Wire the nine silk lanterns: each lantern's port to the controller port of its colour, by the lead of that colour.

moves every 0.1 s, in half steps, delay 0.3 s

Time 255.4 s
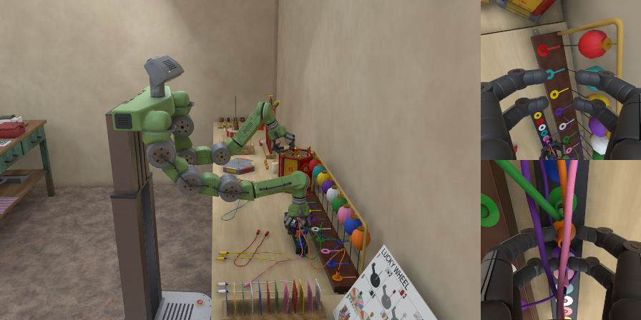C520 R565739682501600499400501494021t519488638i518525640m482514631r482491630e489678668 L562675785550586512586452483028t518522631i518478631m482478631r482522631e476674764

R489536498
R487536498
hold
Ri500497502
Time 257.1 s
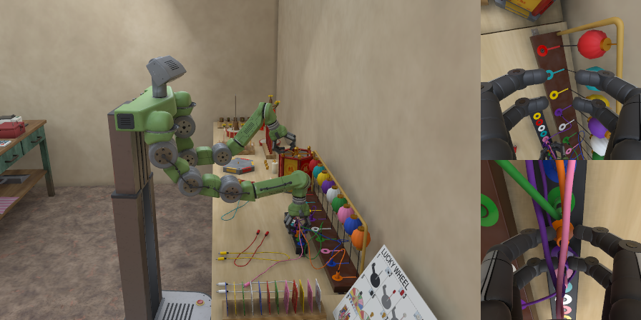C520 R565739682500600499400500494019t518487639i518522642m482513631r482490631e488679668 L563676785550586512586452483028t518522631i518478631m482478631r482522631e475674765

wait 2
R497502499
R496510499
R493518498
R493524498
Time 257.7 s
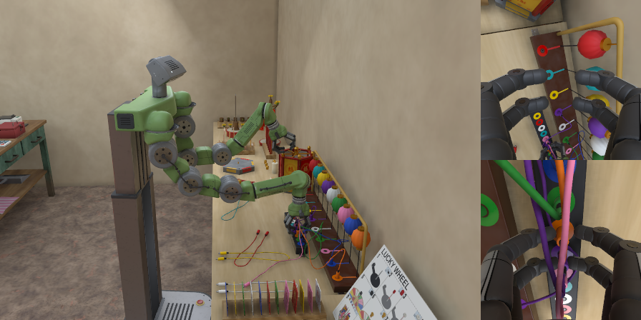C520 R565739682500600499400500494020t518487640i518523642m482514632r482490631e488679668 L562676785550586512586452483028t518522631i518478631m482478631r482522631e475674764

R493524498
hold
R493514498
R495506498
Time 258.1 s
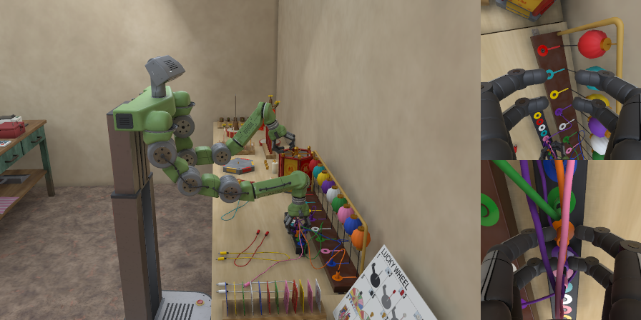C520 R565739682501600500400501495020t518488639i518523641m482514631r482490630e488679668 L562675785550586512586452483028t518522631i518478631m482478631r482522631e475674764

R495504498
hold
hold
Rt500494489i500493487m500504499r500491500
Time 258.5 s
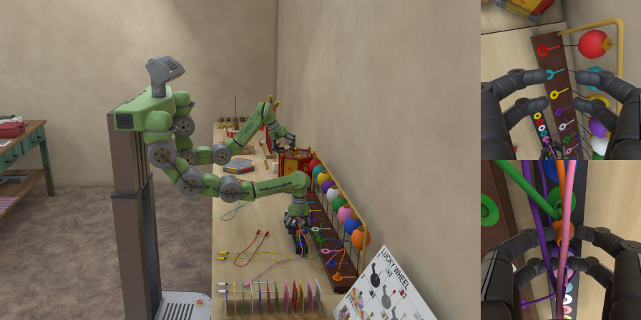C520 R565739682501600499400501494020t518488639i518523641m482514631r482490630e489679668 L562676785550586512586452483028t518522631i518478631m482478631r482522631e475674764

Rt500487488i500498485m500511499r500483500
R496500499t500485493i500505490m500517499r500477500
R497496499t500491499i500508499m500513500r500485500
Rt500497501m500505500r500496500
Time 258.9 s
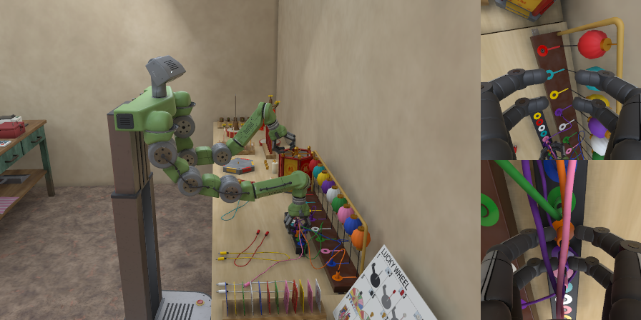C520 R565739682500600499400500494018t518486637i518521638m482514631r482490630e488679668 L562676785550586512586452483028t518522631i518478631m482478631r482522631e475674764

R497496497t500500501i500503502m500499500r500502500
hold
R497496499
R497496499
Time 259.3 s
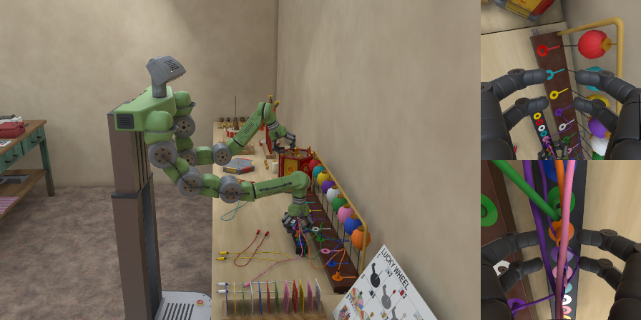C520 R565739682500600500400500494036t518473630i518525629m482528630r482470630e488679668 L562676785550586512586452483028t518522631i518478631m482478631r482522631e475674764

R497494499
R497490499
R497486499
R497478499
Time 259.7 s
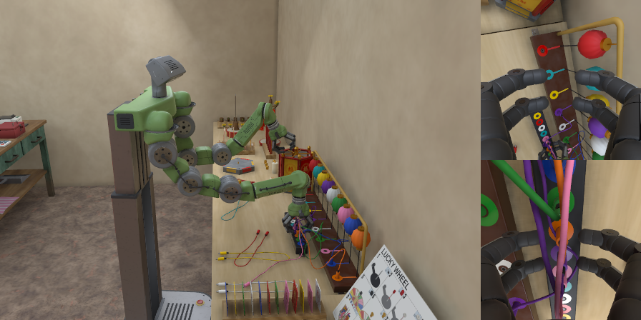C520 R565739682500600500400500494037t518473630i518526630m482527630r482473630e488679668 L562676785550586512586452483028t518522631i518478631m482478631r482522631e475674764

R497472499
R497464499
R497456499
R497446499
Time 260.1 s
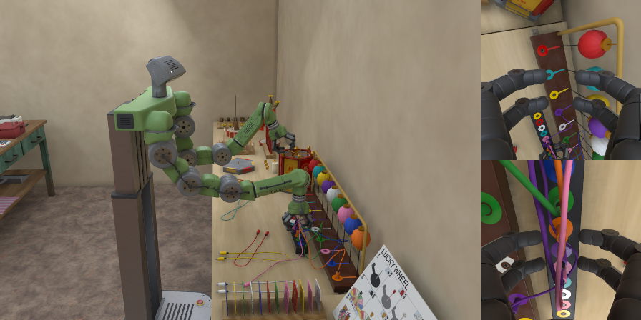C520 R565737682500600500400500494037t518473630i518526630m482527630r482473630e488678668 L562676785550586512586452483028t518522631i518478631m482478631r482522631e475674764

R497442499
R497440499
R496442499
R497450499
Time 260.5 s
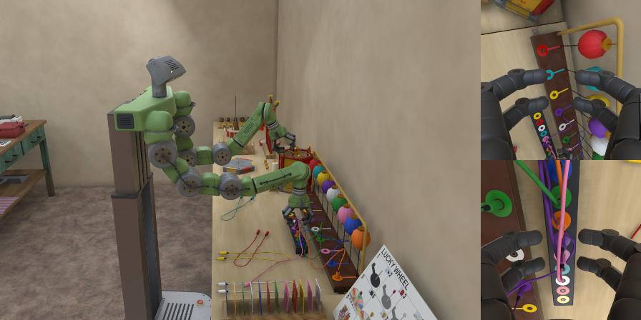C520 R565728682500600500400500494037t518473630i518526630m482527630r482473630e489675668 L562676785550586512586452483028t518522631i518478631m482478631r482522631e475674764

R497462499
R497478499
hold
hold
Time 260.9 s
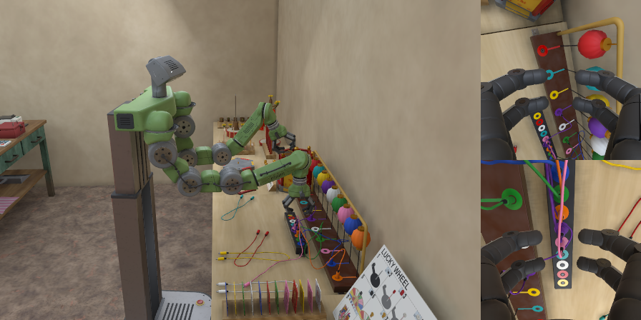C520 R565715682501600500400501494037t518473630i518526630m482527630r482473630e490669668 L562676785550586512586452483028t518522631i518478631m482478631r482522631e475674764

R497534499
R497568499501500502500
R497580497
R499568498
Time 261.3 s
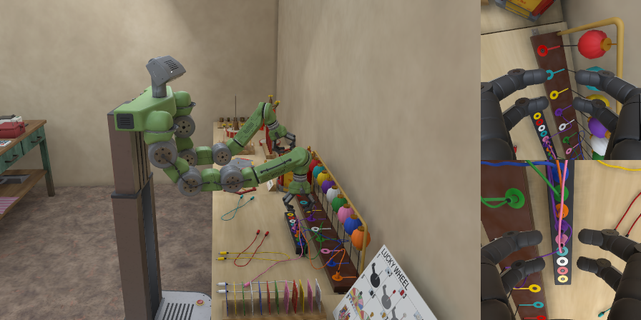C520 R565712682500600500400500494037t518473630i518526630m482527630r482473630e490667668 L562676785550586512586452483028t518522631i518478631m482478631r482522631e475674764

R497560499
R496550499
R496540499
R497530499
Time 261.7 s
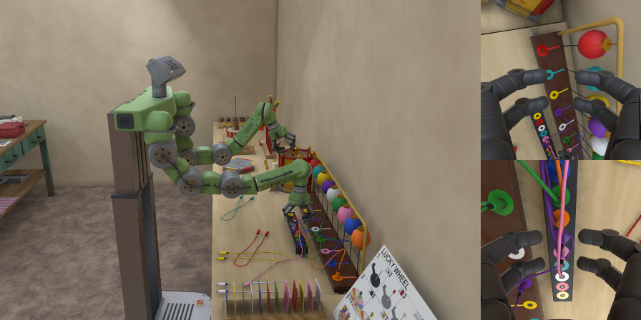C520 R565728682499600500400499494037t518473630i518526630m482527630r482473630e490674668 L562676785550586512586452483028t518522631i518478631m482478631r482522631e475674764

R497522499
R499512498
R497504499
hold
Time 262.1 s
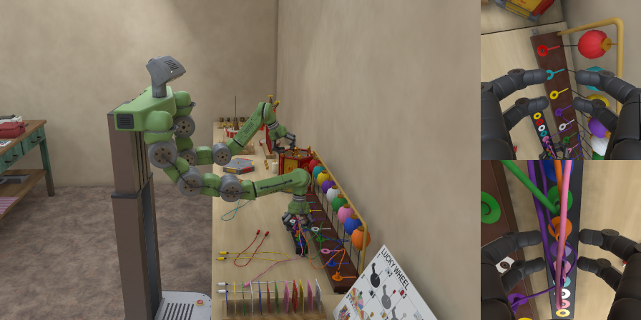C520 R564737683499600500400499494037t518473630i518526630m482527630r482473630e489678668 L562676785550586512586452483028t518522631i518478631m482478631r482522631e475674764

hold
hold
hold
Rt500503500i500498500m500498500r500502500
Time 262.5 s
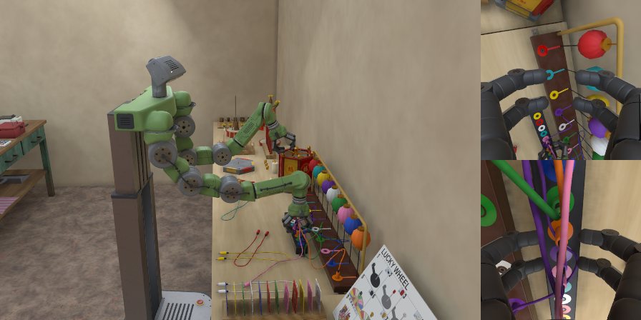C520 R564739683499600500400499494037t518473630i518526630m482527630r482473630e489679668 L562676785550586512586452483028t518522631i518478631m482478631r482522631e475674764

Rt500505500i500495500m500496500r500504500
Rm500496500r500504500
Rt500503500i500495500m500496500r500504500
Ri500495500m500496500r500504500
Rt500502500i500495500m500496500r500504500
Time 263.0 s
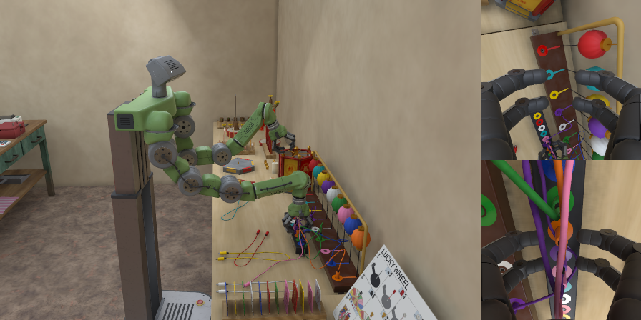C520 R565739683499600500400499494031t518477630i518524630m482524630r482475630e489679668 L562676785550586512586452483028t518522631i518478631m482478631r482522631e475674764

Rt500503500i500495500m500496500r500504500
Rt500503500i500495500m500496500r500504500
Rt500503500i500495500m500496500r500504500
Rt500503500i500495500m500496500r500504500
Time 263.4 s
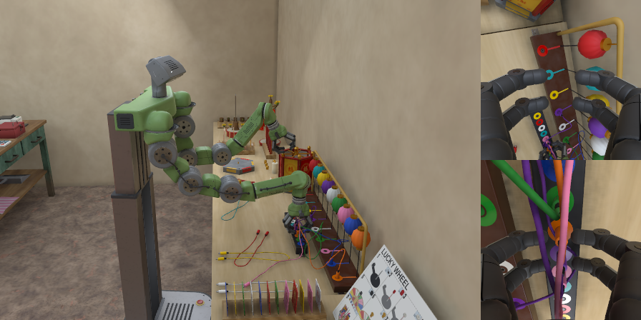C520 R564739683499600500400499494022t518480630i518518630m482519630r482480630e489679668 L562676785550586512586452483028t518522631i518478631m482478631r482522631e475674764

Rt500504500i500500501m500496500r500504500
Rt500504500i500501500m500496501r500504501
Rt500504500m500496501r500504501
Rt500504500m500501500r500505500
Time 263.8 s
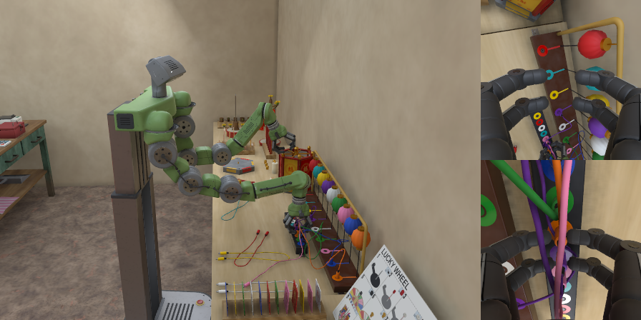C520 R564739683499600500400499494014t518483630i518513631m482515630r482484630e489679668 L562676785550586512586452483028t518522631i518478631m482478631r482522631e475674764

Rt500499499i500499499m500499499r500501499
Rt500508495i500485492m500484491r500514491
Rt500516488i500473481m500472480r500525480
R497498499t500522483i500468472m500467471r500532471
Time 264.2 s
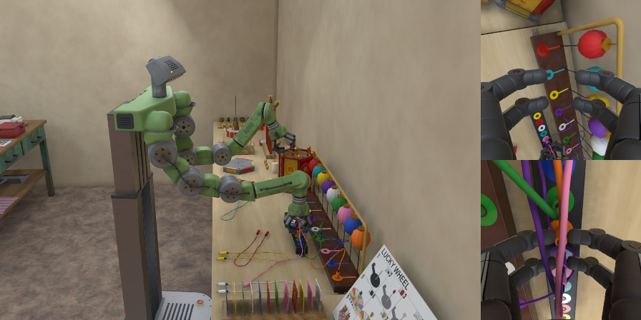C520 R565739683500600500400500494011t518488631i518514631m482514631r482488631e489679668 L562676785550586512586452483028t518522631i518478631m482478631r482522631e475674764

Ri500469473
Rm500468472r500533471
hold
hold
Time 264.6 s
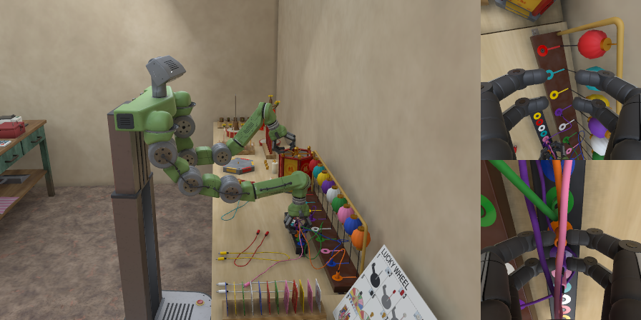C520 R564739682499600500400499494008t518488629i518512629m482512630r482488630e489679668 L562676785550586512586452483028t518522631i518478631m482478631r482522631e475674764

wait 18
R497496499
hold
hold
Rt503502509i500497498m500475482r500525481
Rt506504510i500518507
Rt508505510i500519507r500525481
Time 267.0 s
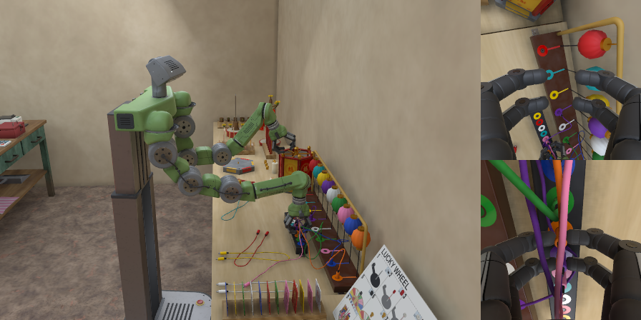C520 R565739682499600500400499494008t517488630i518512630m482512630r482488630e489679668 L562676785550586512586452483028t518522631i518478631m482478631r482522631e475674764

Rt507505505i500519506
Rt500503502i500504505
Rt494500497i500497504r500524481
Rt491489499i500494503m500474480
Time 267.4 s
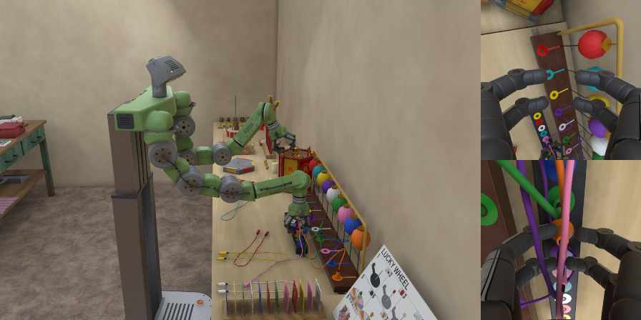C520 R565739683500600499400500494020t523491640i518527636m482512631r482489631e489679668 L562676785550586512586452483028t518522631i518478631m482478631r482522631e475674764

hold
Rt500499500i500497500
Rm500479486r500519487
hold
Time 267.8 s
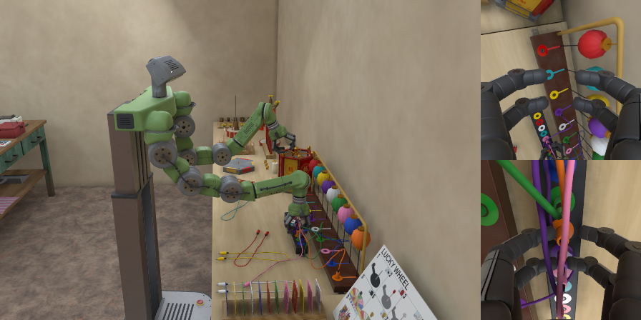C520 R565739682500600499400500494025t517485640i518526640m482512631r482489631e489679668 L562676785550586512586452483028t518522631i518478631m482478631r482522631e475674764

Rt501501500
R497500499
hold
R497506499
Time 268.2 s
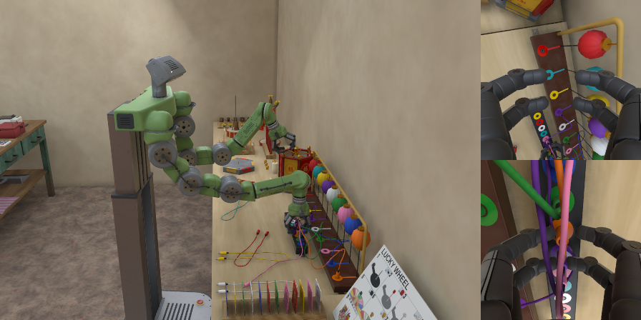C520 R565739682500600500400500494022t518487640i518524640m482512631r482489631e489679668 L562676785550586512586452483028t518522631i518478631m482478631r482522631e475674764

R495512498
R493518498
R493526498
R490532497
R490538497
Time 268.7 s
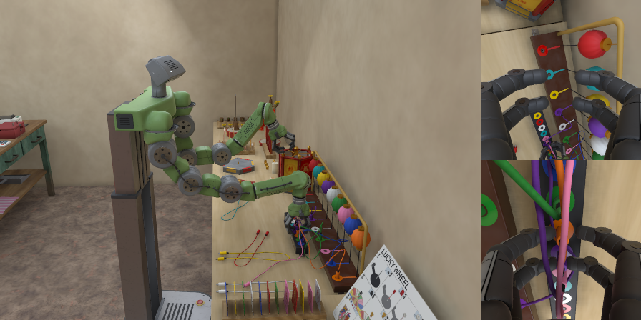C520 R565739683500600500400500494022t519487640i518524640m482512630r482489631e489679668 L562676785550586512586452483028t518522631i518478631m482478631r482522631e475674764

R489544498
R489548498i500498503
Ri500497504m500483490
Rt500500502i500493504
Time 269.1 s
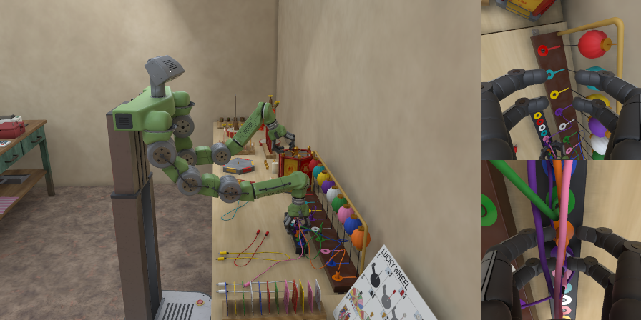C520 R565739683501600500400501494022t519487638i518525639m482512630r482489630e489679668 L562675785550586512586452483028t518522631i518478631m482478631r482522631e475674764

Ri500491504
hold
hold
R490536497t500491491i500498490m500509500r500489500
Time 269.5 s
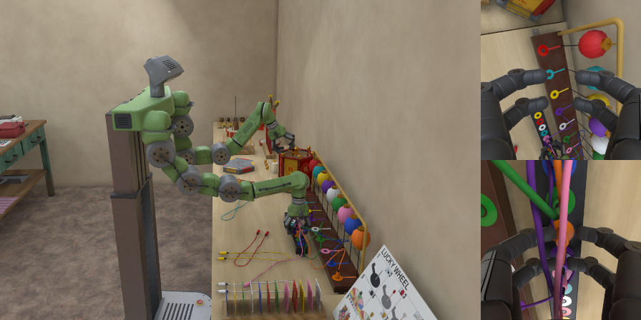C520 R565740683501600499400501494022t519487638i518525638m482513630r482489630e489679668 L561675785550586512586452483028t518522631i518478631m482478631r482522631e476674764

R492524496t500484490i500505488m500516500r500481500
R495512498t500483490i500509488m500520500r500479500
R497492499t500489497i500510496m500517502r500487501
R493490498t500499502i500504502m500513503r500493501
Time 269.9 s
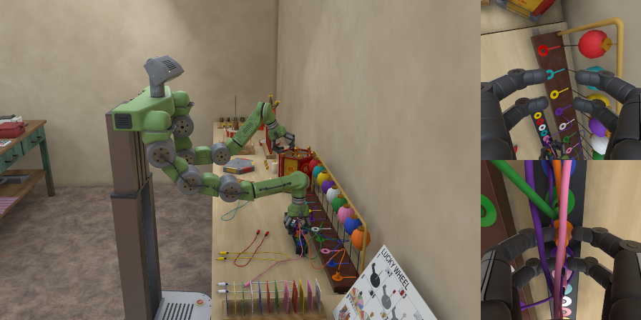C520 R564740683500600499400500494017t519486635i518518637m482512629r482488629e489679668 L562675785550586512586452483028t518522631i518478631m482478631r482522631e476674764

R495490498t500503504i500501504m500508502r500502501
R497492497i500499504m500500501r500504500
R499496498m500495500r500505500
R499498498m500493500
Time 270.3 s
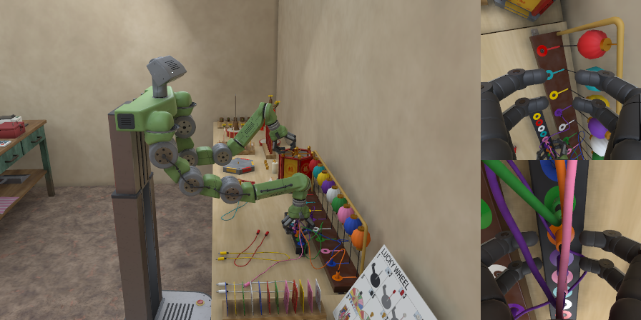C520 R564741683499600500400499494042t519470627i518527627m482531630r482469630e489680668 L563676785550586512586452483028t518522631i518478631m482478631r482522631e475674764

R500496500
hold
R496496499
R495496498
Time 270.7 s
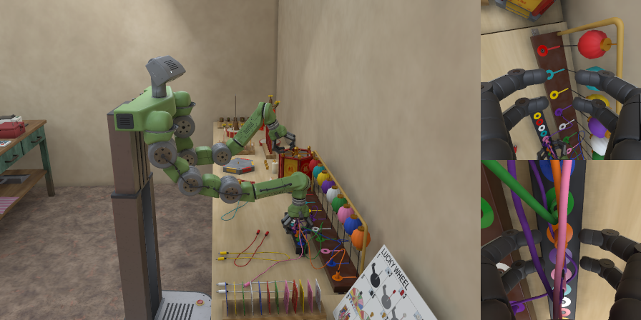C520 R564740682499600500400499494038t519473630i518526631m482529630r482473630e489679668 L562676785550586512586452483028t518522631i518478631m482478631r482522631e475674764

R499492498
R499488498
R499482498
R497474499
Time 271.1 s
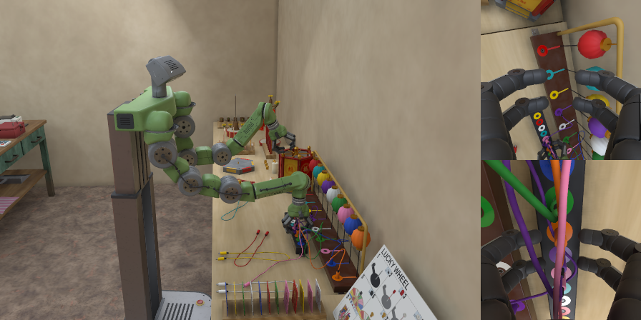C520 R564740682499600500400499494037t519473630i518526631m482527630r482474630e488679668 L562676785550586512586452483028t518522631i518478631m482478631r482522631e475674764

R497468499
R497462499
R497454499
R497448499
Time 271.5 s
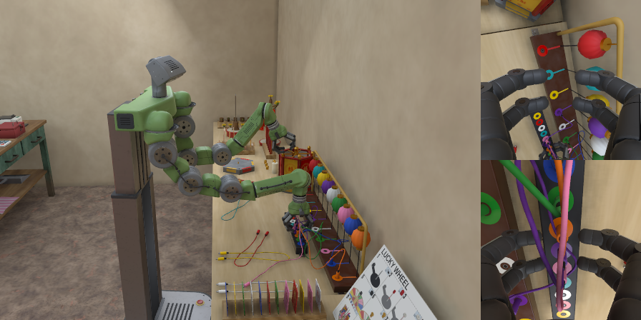C520 R565736682500600500400500494037t519473630i518526631m482527630r482474630e489678668 L562676785550586512586452483028t518522631i518478631m482478631r482522631e475674764

R497444499
R497442499
R497442499
R497450499
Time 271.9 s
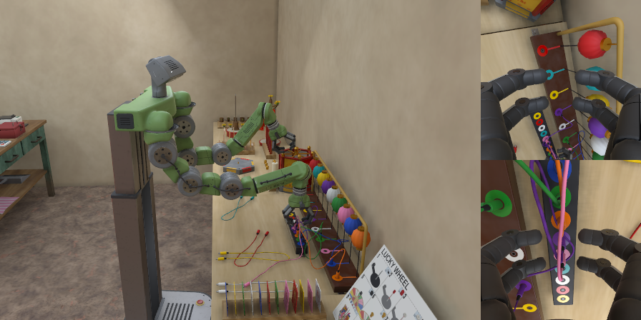C520 R565727682500600500400500494037t519473630i518526631m482527630r482474630e489675668 L562676785550586512586452483028t518522631i518478631m482478631r482522631e475674764

R497462499
R497478499
hold
hold
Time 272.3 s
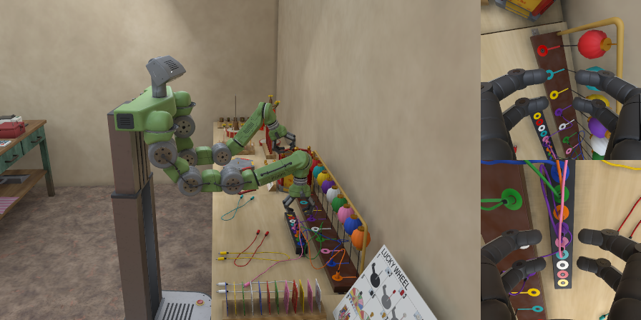C520 R565715682500600500400500494037t519473630i518526631m482527630r482474630e490669668 L562676785550586512586452483028t518522631i518478631m482478631r482522631e475674764

hold
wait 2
R495500498
hold
R497500497
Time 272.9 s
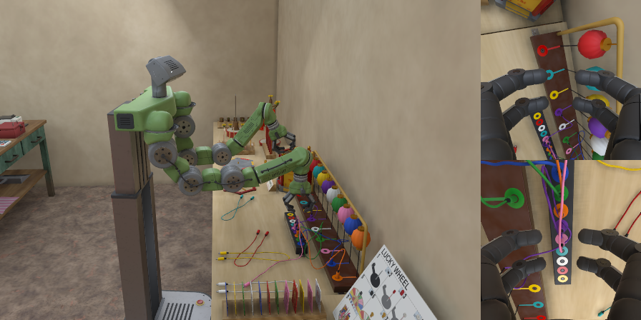C520 R565712683499600500400499494037t519473630i518526631m482527630r482474630e491667668 L562676785550586512586452483028t518522631i518478631m482478631r482522631e475674764

hold
hold
R495484485501506496500 L493514486
R489470468502512489500 L488532470498502501500
R483462444503518484500 L486544448496504506500
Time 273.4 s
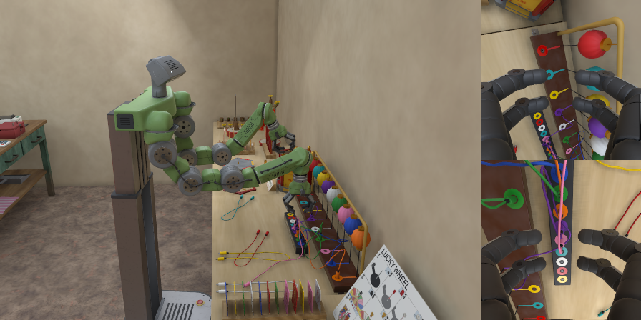C520 R565713682499600500400499494037t519473630i518526631m482527630r482474630e491667668 L562676785550586512586452483028t518522631i518478631m482478631r482522631e475674764

R479464420502522482500 L488550428494506508500
R476462400504528480500 L490558408491508511500
R474462388503532478500 L488560396490508514500
R474462382501534478500 L484560391491508516500
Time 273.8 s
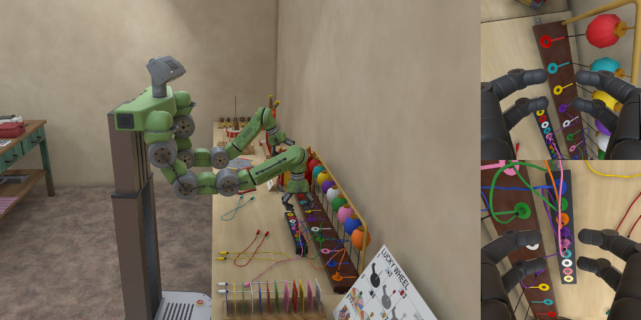C520 R563707674508600501400508505037t519473630i518526631m482527630r482474630e486670665 L561683777548587509587454482028t518522631i518478631m482478631r482522631e473678762

R474462382501536478500 L479558391493508517500
R472462383499536479500 L473558391493510517500
R472460383499534479500 L467556393494510515500
R474458386499534479500 L462554395494510515500
